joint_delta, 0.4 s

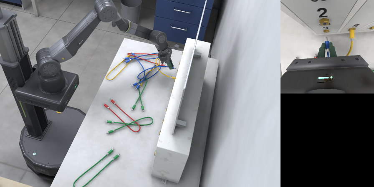R joints -37 57 65 -26 38 54, 705 331 878, 46 1 -89, 1 -100 0, 13. Torso joints 430. Base. Camera 805 -1040 2190, -13 64 -76, 96 27 6

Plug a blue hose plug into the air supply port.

R505513465516527490488 B500500500
